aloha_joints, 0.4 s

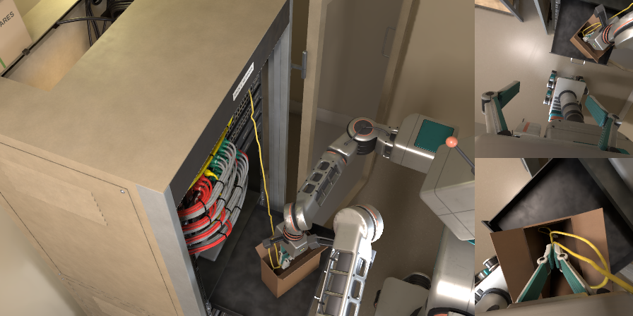R joints 99 3 -98 83 113 -89 -133, 564 72 127, 10 11 -99, 87 -50 3, 3. L joints 133 45 -75 119 -102 141 -150, 357 218 468, 0 0 -100, 0 -100 0, 144. Torso joints 210. Camera 319 782 1645, 29 -54 -79, -91 -41 -6
[2.330, 0.786, -1.306, 2.074, -1.779, 2.463, -2.614, 1.00, 1.734, 0.059, -1.709, 1.453, 1.971, -1.560, -2.325, 0.02, 0.210]

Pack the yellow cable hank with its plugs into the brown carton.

[2.329, 0.787, -1.306, 2.073, -1.778, 2.463, -2.614, 1.00, 1.630, -0.029, -1.710, 1.266, 1.933, -1.531, -2.429, 0.10, 0.210]
